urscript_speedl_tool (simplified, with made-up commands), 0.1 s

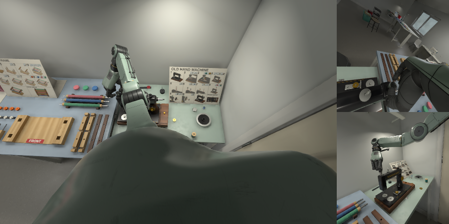R -330 719 515, 0 100 0, -70 0 -71, 13, tips 23 34 129, 24 79 131, 7 52 89, -13 48 79. Base. Camera 982, 0 89 47, 100 0 0

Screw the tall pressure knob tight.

speedl(in_tool([0.004, 0.001, 0.007, 0.05, 0.05, -0.79]), a=5)
rq_move(225)
set_thumb([0.000, 0.000, 0.000])
set_index([0.000, 0.000, 0.000])
set_middle([0.000, 0.000, 0.000])
set_ring([0.000, 0.000, 0.000])
set_base([0.000, 0.000, 0.00])
